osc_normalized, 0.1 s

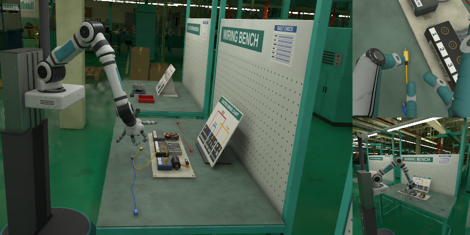R 555 -22 908, 19 62 -76, 51 -72 -47, 44, tips 0 -30 147, 113 -37 129, 18 24 146, -18 24 146, -113 -37 129. Base. Camera 895 -1758 1531, -8 96 -27, 99 10 6

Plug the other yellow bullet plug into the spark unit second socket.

[-0.029, 0.036, -0.032, 0.043, 0.098, -0.144, 0.44, 0.000, 0.000, 0.000, 0.000, 0.000, 0.000, 0.000, 0.000, 0.000, 0.000, 0.000, 0.000, 0.000, 0.000, 0.000, 0.000, 0.000, 0.000]
